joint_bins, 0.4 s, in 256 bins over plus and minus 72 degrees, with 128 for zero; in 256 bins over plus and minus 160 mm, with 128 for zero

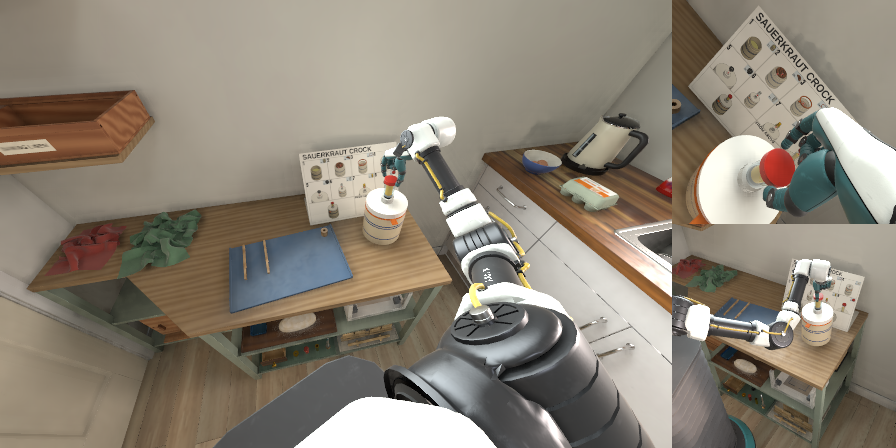R joints 30 53 83 53 -78 -6, 517 -552 1076, 1 0 -100, 100 -1 1, 34, tips 15 13 124, 15 78 125, 6 45 64, -10 42 57, -22 41 52. Torso joints 431. Base. Head -32 46. Camera 61 -49 1535, 59 -36 -72, -53 -85 0

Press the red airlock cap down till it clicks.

129 128 128 128 127 128 95 128 129 128 128 128 128 128 127 134 128 127 131 129 126 132 128 128 128 128 128 128
